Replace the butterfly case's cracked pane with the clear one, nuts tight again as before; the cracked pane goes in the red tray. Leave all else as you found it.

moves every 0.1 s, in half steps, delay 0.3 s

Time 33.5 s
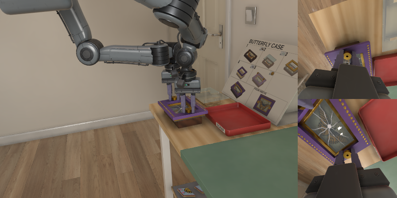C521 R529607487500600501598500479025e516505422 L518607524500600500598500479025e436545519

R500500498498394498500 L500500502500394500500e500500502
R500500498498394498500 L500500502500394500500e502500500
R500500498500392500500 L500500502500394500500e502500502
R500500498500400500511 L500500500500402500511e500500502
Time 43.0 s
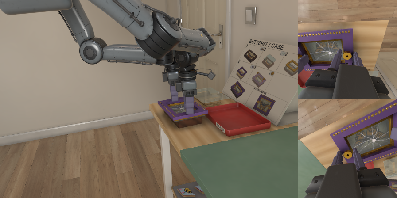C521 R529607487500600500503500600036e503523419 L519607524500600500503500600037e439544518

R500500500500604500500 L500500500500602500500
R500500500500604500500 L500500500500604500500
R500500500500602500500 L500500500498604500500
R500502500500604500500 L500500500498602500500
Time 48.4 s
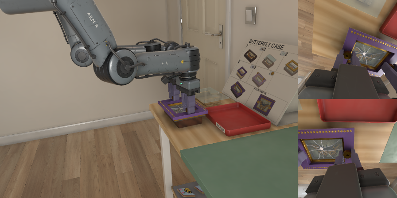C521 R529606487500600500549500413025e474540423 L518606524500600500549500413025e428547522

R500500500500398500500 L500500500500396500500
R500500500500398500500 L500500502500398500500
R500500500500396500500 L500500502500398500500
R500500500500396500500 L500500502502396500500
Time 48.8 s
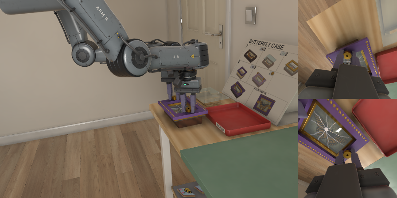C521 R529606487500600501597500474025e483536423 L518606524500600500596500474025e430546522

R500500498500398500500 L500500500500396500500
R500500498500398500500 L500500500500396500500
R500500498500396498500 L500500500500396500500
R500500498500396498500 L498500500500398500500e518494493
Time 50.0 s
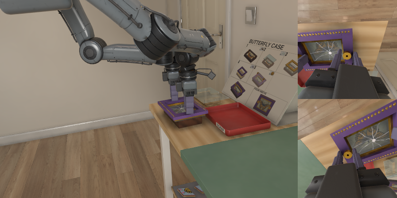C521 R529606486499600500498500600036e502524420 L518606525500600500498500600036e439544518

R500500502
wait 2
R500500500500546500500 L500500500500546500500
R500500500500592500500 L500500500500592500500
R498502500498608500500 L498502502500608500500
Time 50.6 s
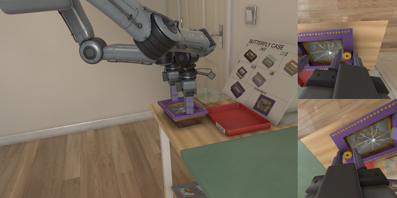C521 R529606487499600500499500600036e502524420 L518606525500600500499500600036e439544518

R500500500498608500500 L498502500500608500500
R500500500500608500500 L500498500500608500500
R500500500500608500500 L500500500498608500500
R500500500498608500500 L500500500498606500500
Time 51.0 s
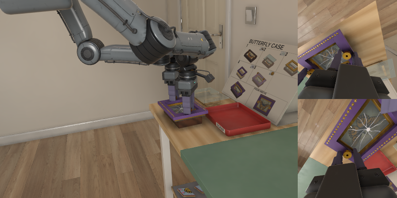C521 R529606487499600500551501586036e498527420 L518607525499600500552500586036e435545520

R500500500498608500500 L500500498500608500500
R500500500500608498500 L500500500500608500500
R500500500500608498500 L500500500498608500500
R500500500500608500500 L500500500498608500500
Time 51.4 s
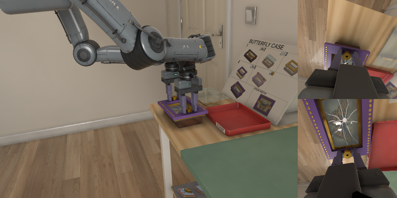C521 R529606487499600500595501531036e492531422 L518607525499600500595501530036e431546522

R500500500500608500500 L500500500498608500500
R500500500498608500500 L500500500498608500500
R500502500498608500500 L500500500500608500500
R500500502500608500500 L502500500500608500500
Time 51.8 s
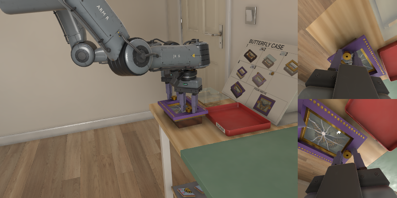C521 R529606487499600500581501442036e482537423 L518606524500600500581500441036e428547522

R500500500500608498500 L502500500500608500500
R500500500498608498500 L500500498498608500500
R500500500500606500500 L498500500498608500500
R500500500500606500500 L500500500500608500500
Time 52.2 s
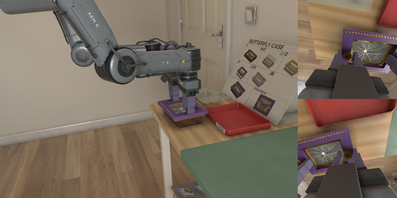C521 R529606487499600500511500401036e473541424 L518607525500600500511500401036e428547522

R500500500498608498500 L500500500500606500500
R500500500498608498500 L500500500500606500500
R502500500500608498500 L500500500500608500500
R502500500500608500500 L500500500500608500500e531492510
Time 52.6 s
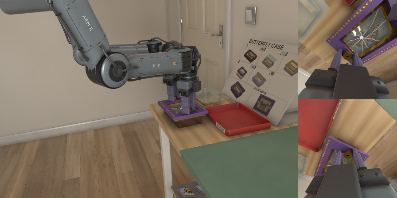C521 R529606487499600500434499425036e467542423 L518607524500600500434500425036e430546522

R500500500500608500500 L500500500500608502500
R500500502498608500500 L500500500500608502500
R500500500498600500500 L500500500498600500500e513494506
R500500500500560500500 L500498500500562500500
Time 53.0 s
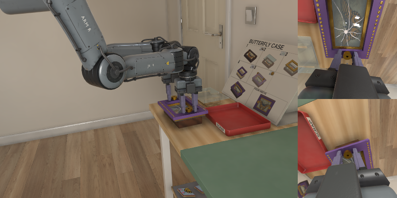C521 R529606487499600500400499498036e465543424 L518607524500600500400500498036e435545524

R500500498500520500500 L498500498500522500500
R500500498
R500500500500500500464 L500500502500500500464
hold
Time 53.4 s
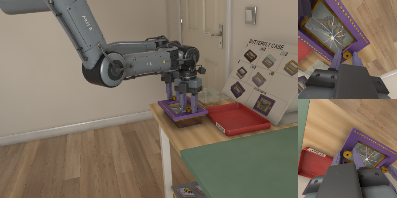C521 R529606487499600500421499561036e464543426 L518606525500600500421500561036e439544526

R500500500
hold
hold
hold
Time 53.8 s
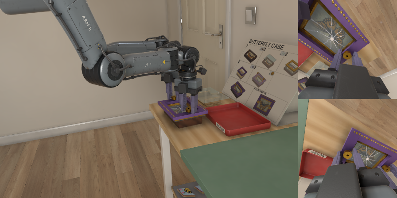C521 R529607487499600500422499562036e464543426 L518606524500600500422500563036e439544526

hold
hold
R502500500500454498500 L500500500500452500500
R502500500500408498500 L500500500500406500500
R500500500500392500500 L500500498500392500500
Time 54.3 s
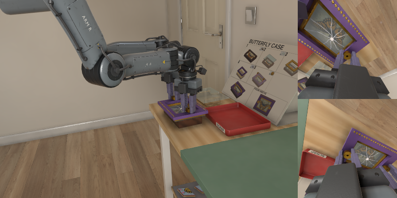C521 R529606487499600500422499562024e464543426 L518606524500600500422500563025e439544526

R500500500500390500500 L500500498500392500500
R500500500500390500500 L500500498500390500500
R500500500500392500500 L500500498500390500500
R500500500500392500500 L500500498500390500500
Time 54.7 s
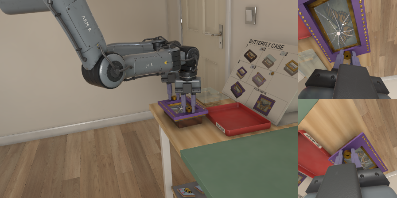C521 R529606487499600500401499512024e465543424 L518606525500600500401500512025e435545524

R500500500502392500500 L502500498500392500500
R500500500502392500500 L502500498500392500500
R500500500500392500500e522492500 L500500498500390500500
R500500500500392500500 L500500498500390500500
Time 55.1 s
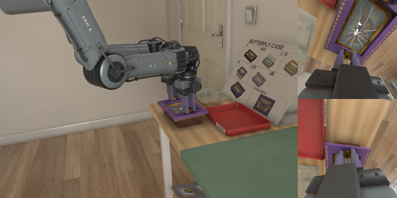C521 R529606487500600500424499434024e466543423 L518606525500600500424500435025e430546522

R500500500502392500500 L500500498500390500500
R500500500502392500500 L500500498500390500500
R500500500500392500500e536486504 L502500500500392500500
R500500500500392500500 L502500500500392500500
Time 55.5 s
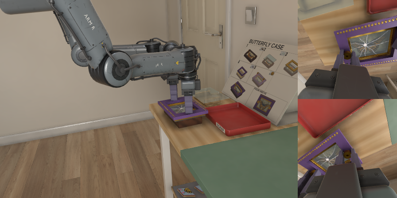C521 R529606487500600500497500400024e470542423 L518606524500600500496500400025e428547522

R500500500502392500500 L502500500502390500500
R500500500500392500500 L500500500502390500500
R500500500500392500500 L500500500500392500500
R500498500500392500500 L500500500500394500500
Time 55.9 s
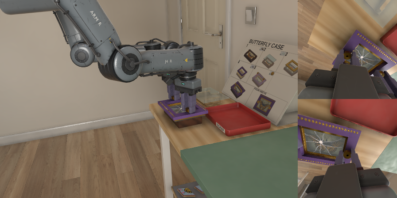C521 R529606487500600500572500431024e477539423 L518606524500600500572500430025e428547522

R500498500500392500500 L500500500500392500500
R502498500500394500500 L500500500500392500500
R502500500500394500500 L500500500502392500500
R500498500500392500500 L500500500500392500500
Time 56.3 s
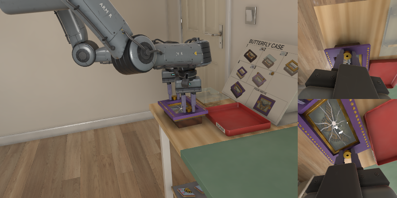C521 R529606487500600500600500507024e487534422 L518606524500600500600500506025e430546522

R500498500500392500500 L500500500500392500500
R500500500500392500500 L500500500500392502500
R500498500500400502500 L500500498500400502500e516494499
R502492500500438502500 L500492500502440500500
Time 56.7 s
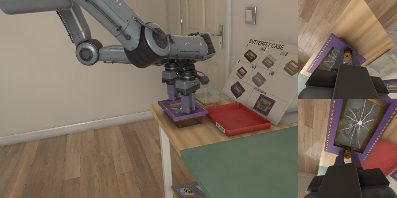C521 R529606487500600500563500578024e496528421 L518606524500600500563500578025e435545520

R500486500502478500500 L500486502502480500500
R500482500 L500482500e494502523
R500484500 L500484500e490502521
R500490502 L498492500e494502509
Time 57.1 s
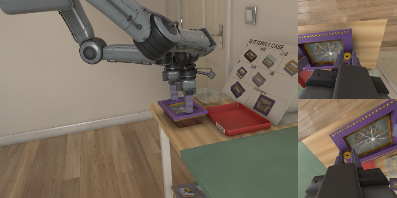C521 R529606487499600499500501600024e501524420 L518606524500600501500499600025e439544520

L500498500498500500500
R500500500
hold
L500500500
